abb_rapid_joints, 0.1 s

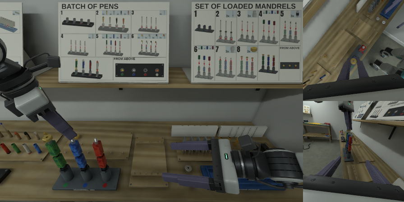R joints 114 52 -143 121 -131 -19 30, 422 -35 1000, 23 91 -34, 97 -25 0, 100. L joints 130 67 -113 113 108 -81 3, 441 277 1077, 21 -18 -96, -66 -75 0, 24. Torso joints 374. Base. Head 4 31. Camera 160 6 1367, 85 6 -52, 7 -100 0
T_ROB_R: MoveAbsJ [114.3,52.1,-143.3,121.4,-130.6,-19.5,30.5], vmax, fine, tool0;
T_ROB_R: g_MoveTo 99.7;
T_ROB_L: MoveAbsJ [129.8,66.6,-112.9,113.2,108.2,-81.2,3.2], vmax, fine, tool0;
T_ROB_L: g_MoveTo 23.6;
Set_torso [374.2];
Set_base [0.0,0.0,0.0];
Set_head [4.1,31.0];

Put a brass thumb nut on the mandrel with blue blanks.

T_ROB_L: MoveAbsJ [128.8,67.1,-113.2,114.1,107.2,-80.0,3.5], vmax, fine, tool0;
T_ROB_L: g_MoveTo 13.3;
